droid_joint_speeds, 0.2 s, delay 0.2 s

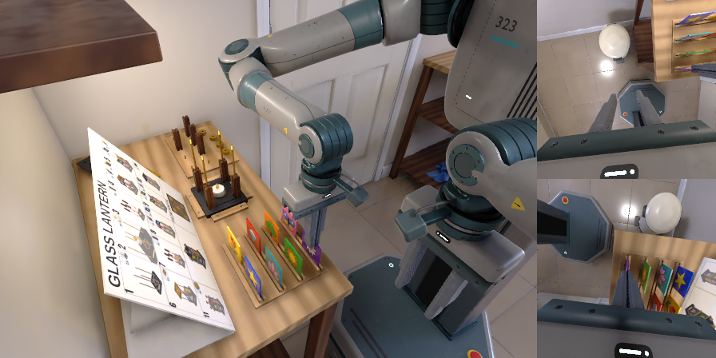R joints 70 29 -89 124 71 -92 2, 446 -80 78, 0 0 -100, 100 4 0, 2. L joints 88 38 -94 138 85 -88 103, 407 142 178, 0 0 -100, 6 -100 0, 46. Torso joints 754. Base. Camera 719 265 630, -33 -67 -66, -90 45 -1

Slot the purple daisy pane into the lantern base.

[0.31, 0.11, 0.25, 0.11, 0.46, -0.15, 0.29, 1.00, 0.00, 0.00, 0.00, 0.00, 0.00, 0.00, 0.00, 0.64, 0.000, 0.000, 0.000, 0.00]
